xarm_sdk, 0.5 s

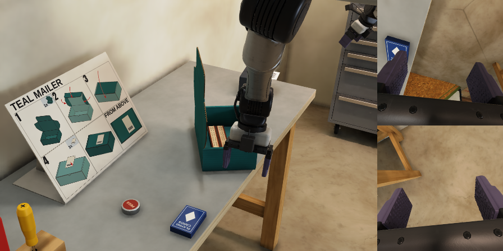R 102 -584 151, 47 -14 -87, -27 -96 1, 94. L 120 470 134, 0 18 -98, -98 -20 -3, 88. Base. Camera -205 1327 778, 43 -75 -50, -86 -50 1
right.set_servo_cartesian([101.7, -584.4, 151.3, 179.1, -29.1, -15.2])
right.set_gripper_position(850)
left.set_servo_cartesian([119.8, 469.8, 134.3, -178.1, 10.0, -77.9])
left.set_gripper_position(799)
base.move(0.0, 0.0, 0.0)

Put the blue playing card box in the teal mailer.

right.set_servo_cartesian([101.8, -584.6, 151.4, 179.1, -29.1, -15.2])
left.set_servo_cartesian([184.6, 558.8, 101.7, -179.2, 17.5, -84.3])
base.move(-0.1, -0.1, 0.0)
